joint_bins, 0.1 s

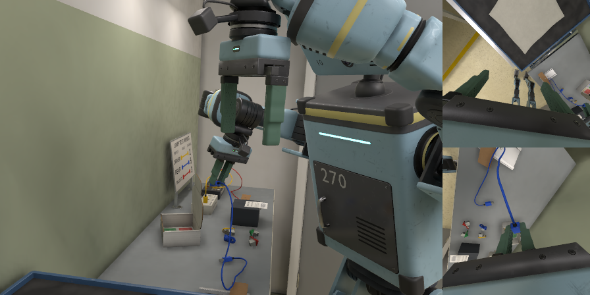R joints 121 51 -93 139 -93 103 -10, 354 -241 281, 24 -26 -94, 97 12 22, 17. L joints 131 29 -83 65 -77 116 -140, 538 234 485, 0 0 -100, 0 -100 0, 110. Torso joints 480. Base. Camera 792 676 542, -43 -89 -16, -90 43 5

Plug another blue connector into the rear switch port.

130 127 127 129 129 127 129 0 128 128 128 128 128 128 128 255 128 128 128 128
